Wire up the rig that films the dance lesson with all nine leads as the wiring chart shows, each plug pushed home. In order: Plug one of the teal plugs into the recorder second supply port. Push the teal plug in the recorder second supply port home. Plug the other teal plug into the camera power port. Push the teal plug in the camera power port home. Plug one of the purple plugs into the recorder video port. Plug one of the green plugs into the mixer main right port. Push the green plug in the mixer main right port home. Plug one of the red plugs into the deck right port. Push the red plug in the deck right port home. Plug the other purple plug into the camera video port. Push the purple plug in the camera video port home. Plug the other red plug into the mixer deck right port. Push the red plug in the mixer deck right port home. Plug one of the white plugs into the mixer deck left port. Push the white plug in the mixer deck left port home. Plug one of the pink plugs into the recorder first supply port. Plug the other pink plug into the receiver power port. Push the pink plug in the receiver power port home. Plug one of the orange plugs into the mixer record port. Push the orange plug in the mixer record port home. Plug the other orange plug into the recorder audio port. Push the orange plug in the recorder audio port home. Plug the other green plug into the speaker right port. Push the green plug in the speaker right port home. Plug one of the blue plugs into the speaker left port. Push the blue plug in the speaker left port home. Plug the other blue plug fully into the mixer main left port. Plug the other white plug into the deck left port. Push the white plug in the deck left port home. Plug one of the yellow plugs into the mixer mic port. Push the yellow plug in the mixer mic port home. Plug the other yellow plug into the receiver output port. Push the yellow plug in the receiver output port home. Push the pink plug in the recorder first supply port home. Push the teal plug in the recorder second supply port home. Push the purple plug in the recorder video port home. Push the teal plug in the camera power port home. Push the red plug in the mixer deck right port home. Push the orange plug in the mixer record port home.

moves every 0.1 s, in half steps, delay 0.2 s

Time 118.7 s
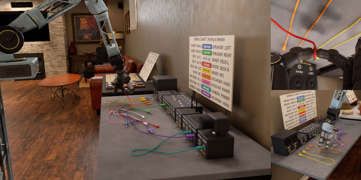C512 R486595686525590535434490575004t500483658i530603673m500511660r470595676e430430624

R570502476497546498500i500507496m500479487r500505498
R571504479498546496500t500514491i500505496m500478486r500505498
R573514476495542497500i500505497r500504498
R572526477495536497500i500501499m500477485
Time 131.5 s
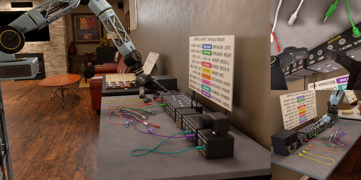C512 R522592609539590482564487576031t500471658i530624657m500526660r470623658e431433627

R491500381500552500500
R491502381500550500500
R491510388500546500500e530516467
R492520397497540500500e533524470
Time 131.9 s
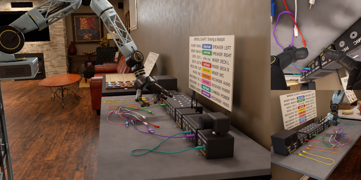C512 R520592584530590469587487547031t500471658i530624657m500526660r470623658e435435622

R492536414497532500500e536536476
R492548428500524500500e535544481
R495546445500518500500e529542486
R496536461500512500500e522532489
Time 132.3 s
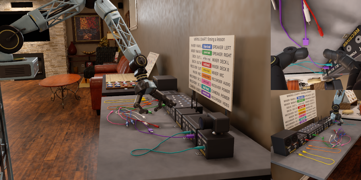C512 R518599565521590462596488524031t500471658i530624657m500526660r470623658e443441616

R498520479e512518494
Re503506500
hold
hold
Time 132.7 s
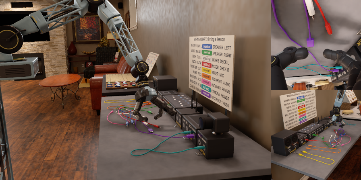C512 R517604560519590461598488519031t500471658i530624657m500526660r470623658e446446614

R493522495
R489542492500498500500
R489548495
R494538498498498499500
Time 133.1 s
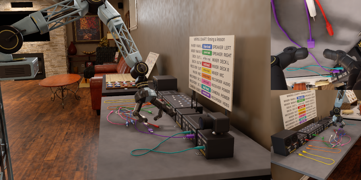C512 R516608559519590461597488519031t500471658i530624657m500526660r470623658e447449615

R496530499
R498524499
R501514498
hold
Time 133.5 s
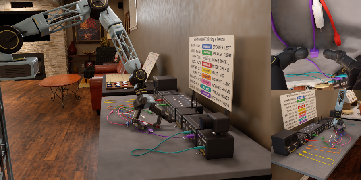C512 R515615559519590460597488520031t500472657i530624657m500526660r470623658e449455617

hold
Rt500500501m500498500
Rt500504501m500495500
R500502500
Rm500495500
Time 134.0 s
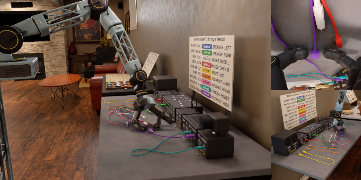C512 R515616558519590460597488520029t500472657i530624657m500525660r470623658e449455616

Rt500503501m500495500
R502502501m500495500
Rt500503501m500495500
Rt500503500m500495500
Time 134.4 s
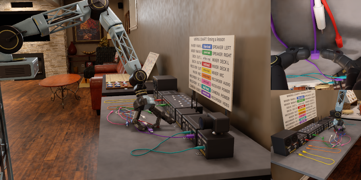C512 R515616558519590461597488520019t500476657i530624657m500519660r470623658e449455616

Rt500504500m500495500
Rt500504500m500495500
Rt500502499i500499501m500494497r500501499
Rt500509495i500494505m500483489r500498502
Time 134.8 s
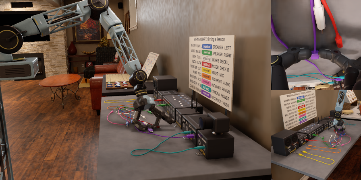C512 R515616558519590461597488520013t500479658i530624657m500515661r470623658e449455616

Rt500515491i500493506m500473480r500494505
Rt500517490i500493506m500471478r500491507
Rt500519489i500492506m500469477r500491507
Ri500492506r500494505
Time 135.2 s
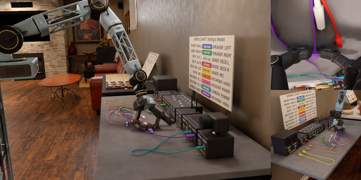C512 R515616558519590460597488520013t500479658i530618662m500515661r470616664e449455616

Ri500492506r500497502
Ri500492505
Ri500492505r500498501
Rr500497502
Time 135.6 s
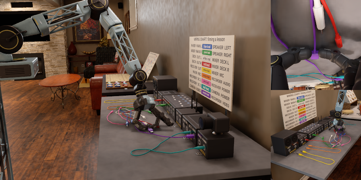C512 R515615559520590461597488520013t500479658i530612667m500515661r470609670e449455617

Ri500492505r500497502
Ri500492505r500496502
Ri500492505r500498501
R500498500
R500492500t500520488i500492505r500497501
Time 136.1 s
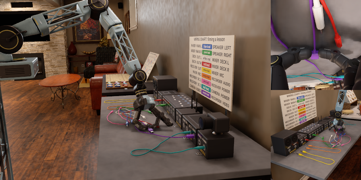C512 R515615559520590461597487520013t500479658i530610669m500515661r470604672e449455617

R498484499
R498478499
R500476500t500519488i500497502m500472480r500495502
R500478500t500516490i500496502m500477484r500493503
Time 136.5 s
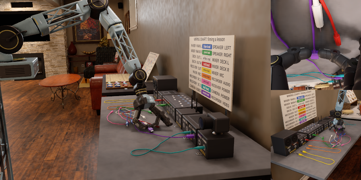C512 R515613559520590461597487520012t500478659i530603673m500514661r470601674e448453616

R500484500t500513493i500495502m500482489r500491504
Rt500510494i500498501m500485491r500493503
Ri500498500r500497501
Ri500498500r500501500
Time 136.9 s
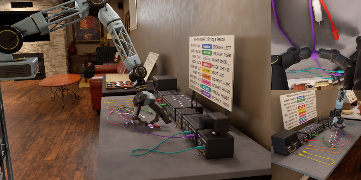C512 R515609559520590461597488520012t500478659i530598676m500514661r470594677e447450616

hold
R500494500i500497501r500502499
R500480500
R502466494
